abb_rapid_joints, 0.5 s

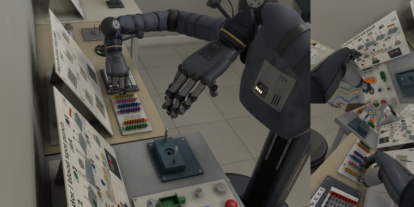R joints 31 76 -24 99 116 -80 -64, 442 -366 47, 1 6 -100, 20 98 7, 12, tips 15 33 124, 24 60 125, 6 61 126, -10 40 66, -22 39 59. L joints 120 30 -76 101 85 -101 69, 494 82 335, 0 0 -100, -100 0 0, 96, tips 15 12 123, 21 -106 124, 4 -106 125, -13 -107 122, -28 -104 102. Torso joints 577. Camera 858 502 742, -43 -66 -61, -87 49 8
T_ROB_R: MoveAbsJ [30.8,76.0,-24.4,99.2,115.5,-79.9,-63.7], vmax, fine, tool0;
T_ROB_R: g_MoveTo 12.3;
T_ROB_R: Set_thumb [15.3,33.1,124.1];
T_ROB_R: Set_index [24.0,60.0,125.3];
T_ROB_R: Set_middle [6.3,60.8,125.7];
T_ROB_R: Set_ring [-9.6,40.4,66.1];
T_ROB_R: Set_little [-21.5,39.0,59.5];
T_ROB_L: MoveAbsJ [119.5,30.2,-75.9,100.7,85.5,-101.3,69.2], vmax, fine, tool0;
T_ROB_L: g_MoveTo 96.0;
T_ROB_L: Set_thumb [15.1,12.0,123.1];
T_ROB_L: Set_index [21.1,-105.7,124.2];
T_ROB_L: Set_middle [4.0,-106.2,125.3];
T_ROB_L: Set_ring [-12.5,-106.9,121.6];
T_ROB_L: Set_little [-28.1,-104.4,102.2];
Set_torso [577.0];

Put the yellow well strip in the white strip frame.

T_ROB_R: MoveAbsJ [28.9,76.4,-24.6,99.4,115.4,-78.3,-64.7], vmax, fine, tool0;
T_ROB_R: g_MoveTo 12.6;
T_ROB_R: Set_thumb [15.4,32.3,124.6];
T_ROB_R: Set_ring [-9.6,40.4,65.5];
T_ROB_R: Set_little [-21.3,39.0,59.5];
